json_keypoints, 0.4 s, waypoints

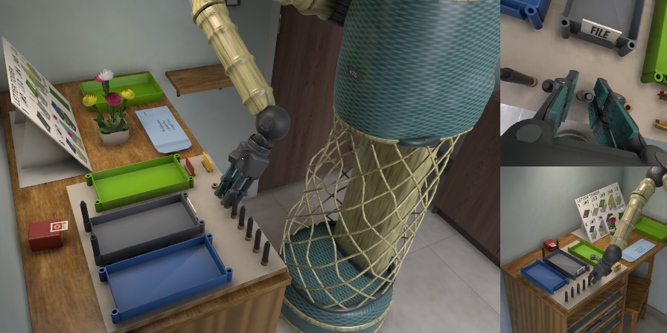R 656 83 62, 47 -3 -88, -7 -100 0, 27. Base. Camera 1110 805 838, -46 -64 -62, -85 52 8
{"arm": {"points": [598.8, 87.3, 167.4, 657.3, 106.7, 61.8, 653.9, 60.0, 61.7]}, "base": [0.0, 0.0, 0.000]}

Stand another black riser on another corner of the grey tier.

{"arm": {"points": [599.3, 86.7, 166.9, 656.7, 92.7, 61.2, 655.3, 72.8, 61.2]}, "base": [0.2, 0.0, 0.000]}
